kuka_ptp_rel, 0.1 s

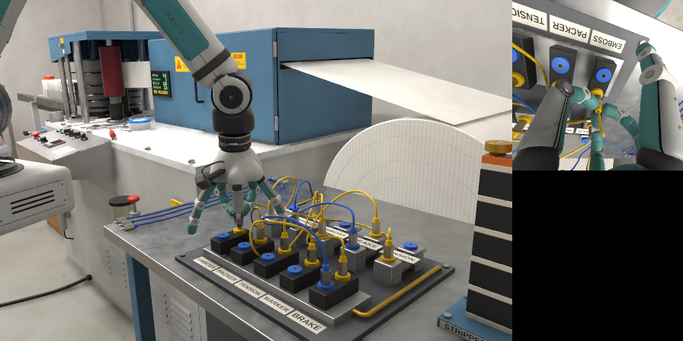R joints 48 22 123 14 35 -94, 377 -305 879, 12 8 -99, 82 55 14, 11, tips 0 -12 130, 89 -29 145, 9 10 132, -10 11 132, -90 -29 145. Torso joints 654. Base. Camera -289 -756 1189, 82 50 -26, 51 -86 -3

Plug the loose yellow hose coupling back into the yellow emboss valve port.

PTP_REL {A1 -1.42, A2 -0.01, A3 -0.29, A4 -4.35, A5 0.25, A6 4.89}
GRIP(0.5)
SET_thumb({thumb_x 0.0, thumb_y 1.1, thumb_z 0.0})
